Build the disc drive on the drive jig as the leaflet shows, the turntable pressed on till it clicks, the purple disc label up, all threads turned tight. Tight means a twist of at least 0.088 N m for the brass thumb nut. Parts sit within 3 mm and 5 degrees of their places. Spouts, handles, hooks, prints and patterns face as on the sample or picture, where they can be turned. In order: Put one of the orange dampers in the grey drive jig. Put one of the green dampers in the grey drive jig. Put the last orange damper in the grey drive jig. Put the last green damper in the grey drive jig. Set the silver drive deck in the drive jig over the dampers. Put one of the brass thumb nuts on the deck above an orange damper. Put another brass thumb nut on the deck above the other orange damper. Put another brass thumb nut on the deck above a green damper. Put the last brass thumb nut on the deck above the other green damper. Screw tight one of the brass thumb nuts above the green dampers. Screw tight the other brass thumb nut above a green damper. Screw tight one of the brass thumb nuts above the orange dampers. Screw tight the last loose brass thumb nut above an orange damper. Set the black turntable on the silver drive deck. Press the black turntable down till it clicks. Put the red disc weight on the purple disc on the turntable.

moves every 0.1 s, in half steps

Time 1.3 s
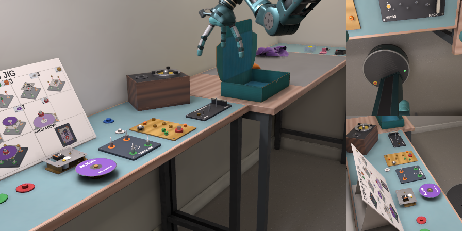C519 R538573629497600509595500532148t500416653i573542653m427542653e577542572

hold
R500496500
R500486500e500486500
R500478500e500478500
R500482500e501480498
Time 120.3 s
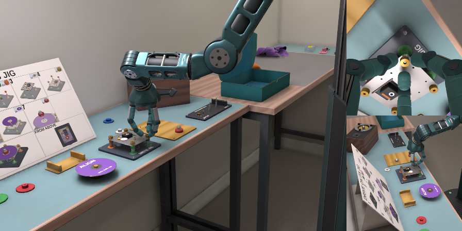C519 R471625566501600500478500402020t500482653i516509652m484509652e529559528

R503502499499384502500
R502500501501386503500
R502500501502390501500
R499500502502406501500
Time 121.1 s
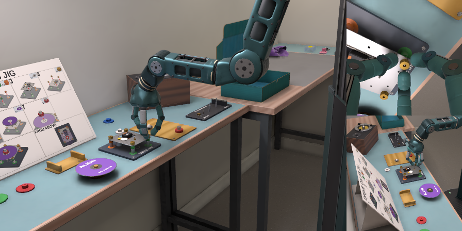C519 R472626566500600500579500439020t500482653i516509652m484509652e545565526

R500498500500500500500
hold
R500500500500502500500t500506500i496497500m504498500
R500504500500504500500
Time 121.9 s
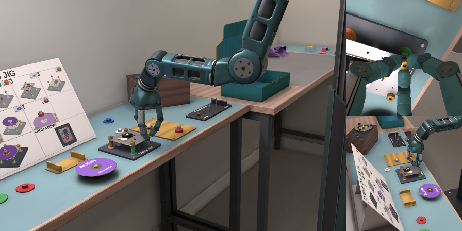C519 R472626566500600500563500423011t500487654i511507654m487508653e544565526

R501502498498600499500t500506496i494496496m507496496
R498502499500612500500t500508496i494496495m508495496
R498502499501616498500
R498500499501618498500
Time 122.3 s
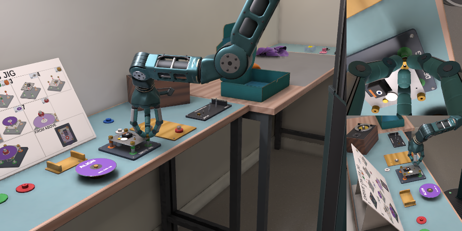C519 R472626566500600500491500400008t500489652i511506652m488507652e534561527

R498500499498618499500t500506497m506496497
R498502499498618499500
R497502501498618499500
R497500501499618497500
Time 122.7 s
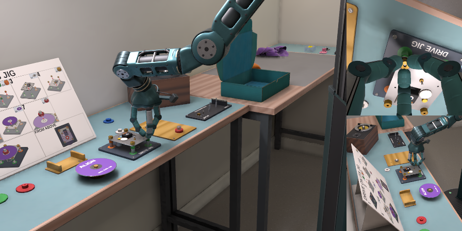C519 R472626566499600500427499431009t500489652i511507652m489507652e520553532

R497500501498618499500
R497500501498620499500
R497500501498620499500
R497500501498620499500
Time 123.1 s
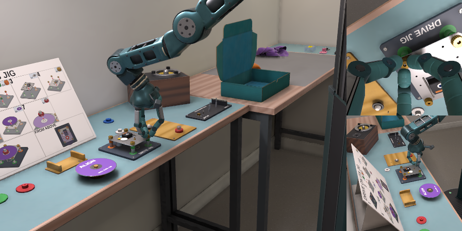C519 R472626566500600501400500507008t500488652i511506652m489506652e508540542

R498500504499618502500
R498500504499618502500
R498502504499620502500
R498502504499620502500i494495497m504497498
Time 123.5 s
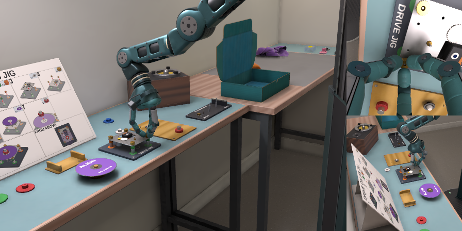C519 R472626566501600501437500578008t500488652i511506652m489506652e511540548

R498502504498620504500
R500502504498620504500i494495497m504497498
R500502504498620504500i495495497m504497498
R501502503499620502500i495495497m504497498
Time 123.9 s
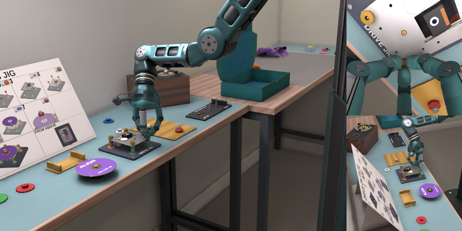C519 R472626566501600500525500597008t500488653i511506652m489506652e526552545

R501502503499620502500t500507497i495495497m504497498
R501502503501620503500i495495497m504497498
R501502503501618503500i495495497m504496498
R502502501501620503500i496495498m504496498
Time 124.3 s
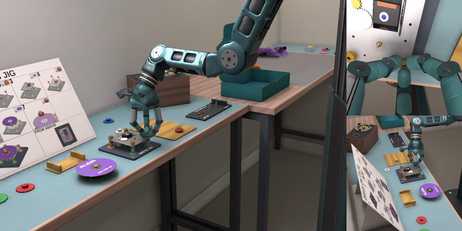C519 R472626566501600500583499555008t500488653i510506652m489506652e538561536

R502502501501618503500i496495498m504496498
R502502501502610501500i496495497m504496497
R502502501502598501500i496495497m504496497
R500502500501562503500i496495497m504496497
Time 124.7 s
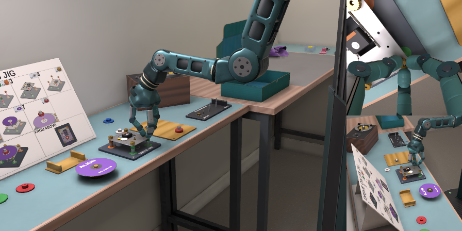C519 R472626566500600500597500476007t500489652i510506652m489507652e545565529

R500502500501526503500i496495497m504496498
Rt500507497i496495497m504496498
Rt500506497i496495497m504496498
Rt500505498i497496498m504497498
R502498501t500501499i499499499m501499499
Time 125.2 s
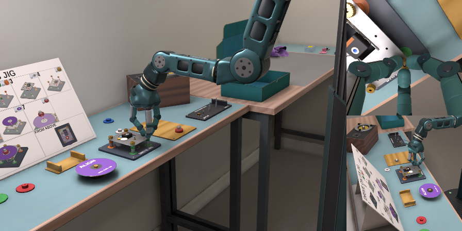C519 R472626566500600500596500471008t500489652i510506652m488507652e546565528

R502496501501498498500t500499500i501500500m499500500
R500496500500486500500t500499500i501501500m499501500
R500496500500466500500t500499500i502501500m498501500
R502498501500432500500t500498500i503502500m497501500
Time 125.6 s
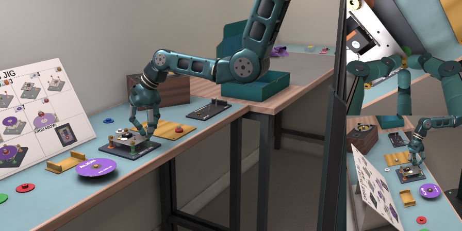C519 R472625566500600500599500487011t500487653i512507652m487508652e546565528

R502498501500404500500t500494500i504502500m496502500
R499498502500388500500m498501500
R497498503500386500500i503501501
R497500503500384500500
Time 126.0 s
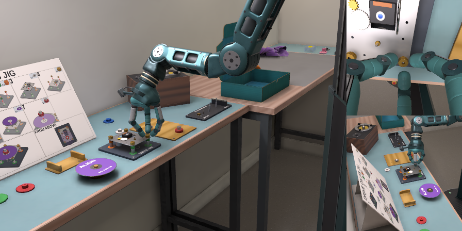C519 R472625566500600500586499551019t500481653i515509652m484509652e540562535

R497500501500384500500
R500500500500384500500
R500498500498386499500
R500500500498384499500
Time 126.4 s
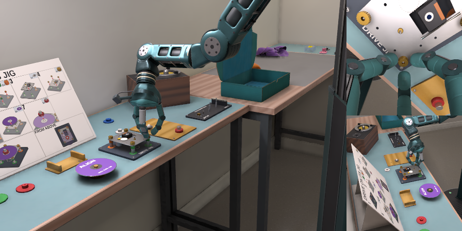C519 R472625566500600500513500599020t500481653i516509652m484509652e528554544

R498498499498386499500
R498500499500384500500
R498498499500386500500
R499500497500386500500m499500500
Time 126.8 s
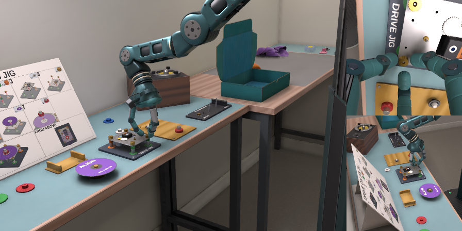C519 R472625566500600500445500583020t500481653i516509652m484509652e514542548

R499498497500384500500
R501500498501384498500
R500500500501384498500
R500500500500386500500
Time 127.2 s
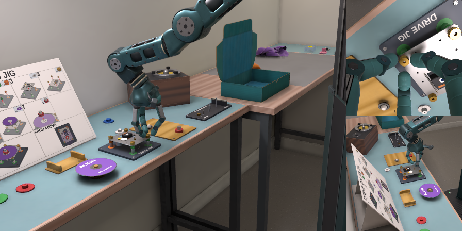C519 R471625566500600500400500507021t500481653i516509652m484509652e508539543

R501500498500386500500
R502500496502386501500
R501500498502386501500
R503500499503386499500
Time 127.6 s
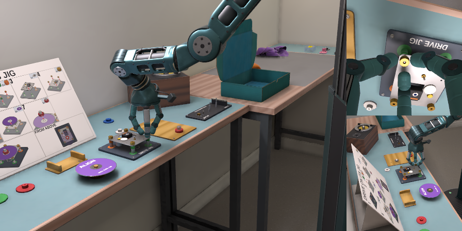C519 R471625566499600500425499433021t500481653i516509652m484509652e518551534

R502500501501386498500
R503502499500384500500
R501500498500386500500
R503500499500384500500
